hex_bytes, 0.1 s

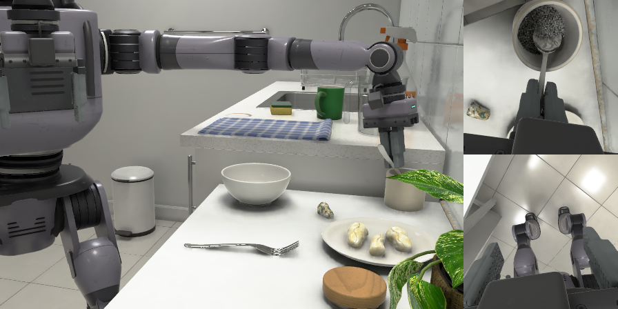R -280 117 687, 0 100 0, -86 0 -51, 94. L 331 242 913, 14 98 -12, 71 -19 -68, 8. Camera 349, 0 24 97, 100 -1 0

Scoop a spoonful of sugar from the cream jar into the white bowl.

8008018008008008000007F17FC81384A88982FFF2
